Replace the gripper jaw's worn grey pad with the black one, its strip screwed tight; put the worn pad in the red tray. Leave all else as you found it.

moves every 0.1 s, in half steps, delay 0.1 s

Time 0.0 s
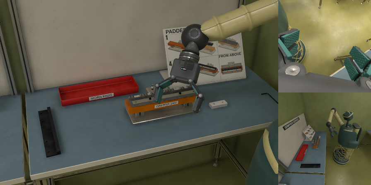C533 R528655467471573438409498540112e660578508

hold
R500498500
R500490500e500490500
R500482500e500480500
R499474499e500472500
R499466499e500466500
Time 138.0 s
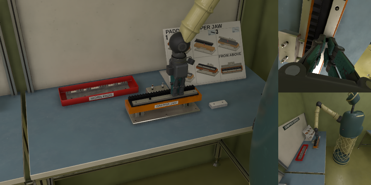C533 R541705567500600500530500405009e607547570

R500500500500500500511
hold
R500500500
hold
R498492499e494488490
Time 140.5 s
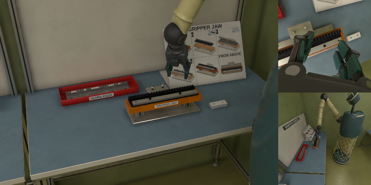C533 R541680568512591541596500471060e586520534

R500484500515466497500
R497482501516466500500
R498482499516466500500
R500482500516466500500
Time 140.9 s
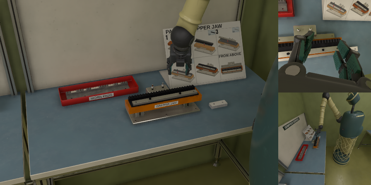C533 R541677568501585552600500497060e583516525

R499484502515466502500
R497486501512470503500
R498488499510474503500
R498490499508482502500
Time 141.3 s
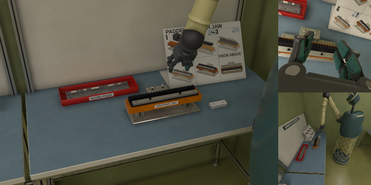C533 R541673568487579560598500522060e588514526

hold
hold
hold
hold
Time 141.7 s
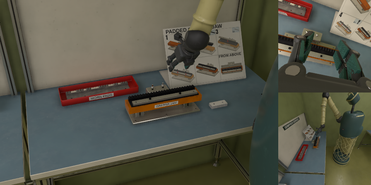C533 R540672568481577561595500530060e591514529

hold
hold
hold
hold
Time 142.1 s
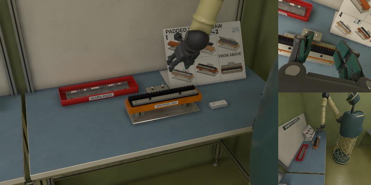C533 R540672568481577561596500530060e591514529

hold
hold
hold
hold
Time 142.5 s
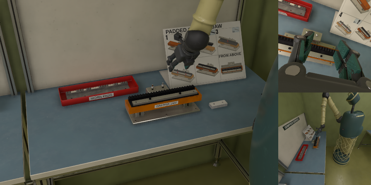C533 R540672568481577561596500530060e591514529

hold
hold
hold
hold
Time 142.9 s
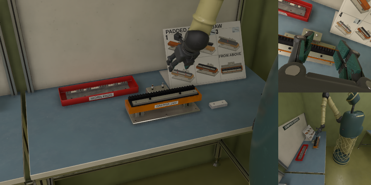C533 R540672568481577561596500530060e591514529

done
